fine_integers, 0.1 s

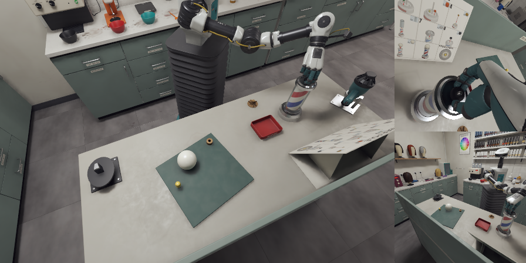R 642 -213 248, 0 1 -100, 21 -98 -1, 21, tips 13 28 124, 24 65 125, 6 64 125, -10 42 57, -22 41 52. Base. Camera 503 -1049 841, -28 50 -82, 90 44 -4
64199,-21341,24817,-31171,-3342,-90,2114,1268,2832,12379,2385,6498,12513,625,6395,12493,-977,4178,5669,-2186,4120,5157,0,0,0

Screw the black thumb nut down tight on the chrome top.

64320,-21459,24828,-31393,346,30,2090,1368,2732,12379,2385,6598,12513,625,6495,12493,-990,4122,5680,-2119,4038,5230,13,13,2
